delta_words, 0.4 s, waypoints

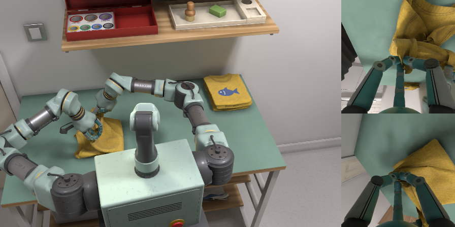R -309 1085 1123, -45 86 26, 38 45 -81, 2, tips 0 -3 146, 4 6 147, -14 7 143. L -293 1080 967, 33 93 15, -77 18 62, 7, tips 0 20 143, 7 4 146, -7 3 147. Base. Camera 1993, 1 70 71, 100 -1 0

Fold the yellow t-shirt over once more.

R left 26 down 31 near 3 tipnear 5 cw 1 tipright 2 open 23t500524482i470478471m523488484 L left 28 down 35 near 4 tipright 1 open 21t500484492i466512472m535513471 B500500500
